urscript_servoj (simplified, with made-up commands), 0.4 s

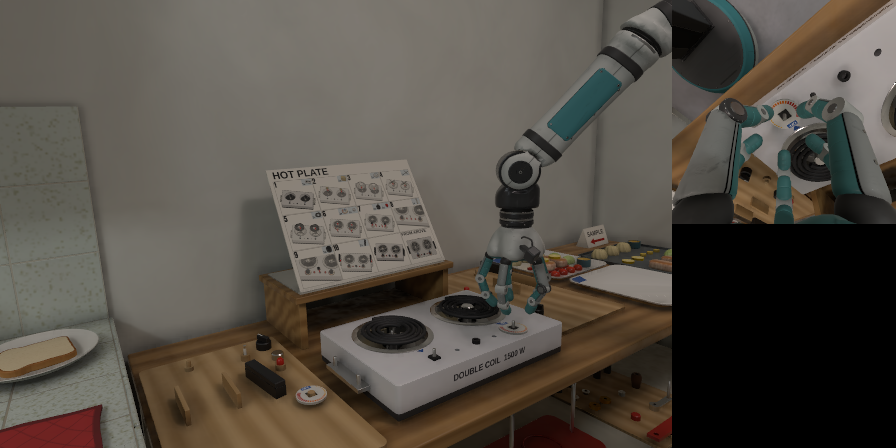R joints -46 22 115 0 42 46, 390 340 128, 0 0 -100, 100 0 0, 56, tips 0 -33 147, 36 -11 147, 22 30 147, -22 31 147, -35 -11 147. Torso joints 694. Base. Camera -168 1035 446, 86 -48 -18, -49 -87 -5
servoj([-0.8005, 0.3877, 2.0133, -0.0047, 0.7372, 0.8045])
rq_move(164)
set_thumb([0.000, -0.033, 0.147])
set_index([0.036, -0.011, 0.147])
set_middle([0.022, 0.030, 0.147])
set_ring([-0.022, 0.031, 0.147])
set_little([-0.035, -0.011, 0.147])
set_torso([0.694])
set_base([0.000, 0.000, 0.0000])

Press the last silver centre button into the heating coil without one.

servoj([-0.8027, 0.3662, 2.0069, -0.0050, 0.7675, 0.8071])
rq_move(187)
set_thumb([0.000, -0.029, 0.147])
set_index([0.028, -0.009, 0.147])
set_middle([0.017, 0.023, 0.147])
set_ring([-0.017, 0.024, 0.147])
set_little([-0.027, -0.009, 0.147])
set_base([0.000, 0.000, 0.0002])
